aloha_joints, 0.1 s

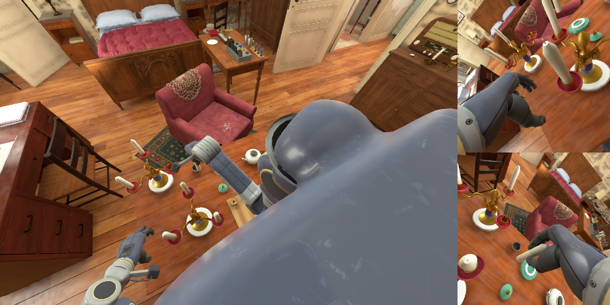R joints 8 -4 -14 118 -10 -79 13, 419 -181 282, 0 1 -100, 99 -14 0, 12, tips 15 33 124, 23 60 125, 7 61 125, -10 43 56, -22 41 51. L joints 29 -32 -13 119 23 -65 -55, 302 150 204, 0 0 -100, -86 51 0, 65, tips 15 -6 124, 24 -87 126, 6 -87 125, -10 -40 66, -22 -39 60. Torso joints 804. Base. Head -45 57. Camera 81 -50 871, 38 -38 -84, -71 -71 0
[0.506, -0.558, -0.229, 2.086, 0.402, -1.129, -0.967, 0.68, 0.015, -0.006, 0.124, 0.024, -0.087, 0.126, 0.006, -0.087, 0.125, -0.010, -0.040, 0.066, -0.022, -0.039, 0.060, 0.132, -0.062, -0.251, 2.062, -0.166, -1.376, 0.235, 0.13, 0.015, 0.033, 0.124, 0.023, 0.060, 0.125, 0.007, 0.061, 0.125, -0.010, 0.043, 0.056, -0.022, 0.041, 0.051, 0.804, 0.000, 0.000, 0.000, -0.785, 1.001]

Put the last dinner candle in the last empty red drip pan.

[0.506, -0.557, -0.229, 2.085, 0.402, -1.130, -0.967, 0.68, 0.015, -0.006, 0.124, 0.024, -0.087, 0.126, 0.006, -0.087, 0.125, -0.010, -0.040, 0.065, -0.021, -0.039, 0.060, 0.075, 0.113, -0.306, 1.944, -0.158, -1.431, 0.290, 0.00, 0.017, 0.047, 0.119, 0.022, 0.053, 0.122, 0.006, 0.054, 0.122, -0.010, 0.044, 0.055, -0.021, 0.041, 0.052, 0.804, 0.000, 0.000, 0.000, -0.784, 1.001]
